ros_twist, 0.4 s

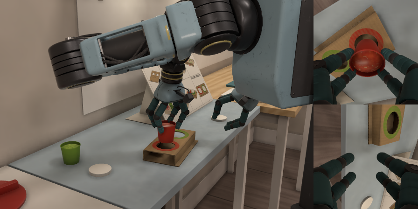R 352 -28 943, 47 41 -78, 59 51 62, 34, tips 18 -25 131, 19 25 131, -19 26 131, -19 -25 131. L 347 177 962, 15 1 -99, -13 99 0, 40, tips 19 30 130, 19 -26 131, -19 -23 130, -19 27 131. Base. Camera -490 626 1307, 86 -43 -29, -45 -90 0

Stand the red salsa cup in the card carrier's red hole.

right_twist: {linear: {x: 0.000, y: 0.000, z: 0.000}, angular: {x: 0.00, y: 0.00, z: 0.00}}
right_gripper: {position: 0.034}
right_thumb: {thumb_x: 0.000, thumb_y: 0.000, thumb_z: 0.000}
right_index: {index_x: 0.000, index_y: 0.000, index_z: 0.000}
right_middle: {middle_x: 0.000, middle_y: 0.000, middle_z: 0.000}
right_ring: {ring_x: 0.000, ring_y: 0.000, ring_z: 0.000}
left_twist: {linear: {x: 0.005, y: -0.001, z: -0.034}, angular: {x: 0.00, y: 0.00, z: 0.00}}
left_gripper: {position: 0.025}
left_thumb: {thumb_x: 0.000, thumb_y: 0.000, thumb_z: 0.000}
left_index: {index_x: 0.000, index_y: 0.000, index_z: 0.000}
left_middle: {middle_x: 0.000, middle_y: 0.000, middle_z: 0.000}
left_ring: {ring_x: 0.000, ring_y: 0.000, ring_z: 0.000}
cmd_vel: {linear: {x: 0.000, y: 0.000}, angular: {z: 0.000}}
